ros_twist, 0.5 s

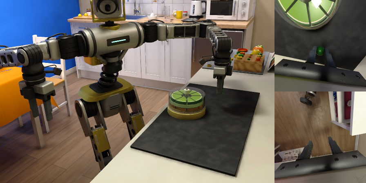R 304 -430 997, 0 0 -100, 89 46 0, 53. L 447 309 929, 1 0 -100, -49 87 0, 25. Base. Camera 1167 -610 1411, -77 51 -39, 57 82 -5

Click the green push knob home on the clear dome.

right_twist: {linear: {x: 0.000, y: 0.000, z: 0.000}, angular: {x: 0.00, y: 0.00, z: 0.00}}
right_gripper: {position: 0.053}
left_twist: {linear: {x: -0.122, y: -0.173, z: 0.132}, angular: {x: 0.00, y: 0.00, z: 0.00}}
left_gripper: {position: 0.000}
cmd_vel: {linear: {x: 0.000, y: 0.000}, angular: {z: 0.000}}
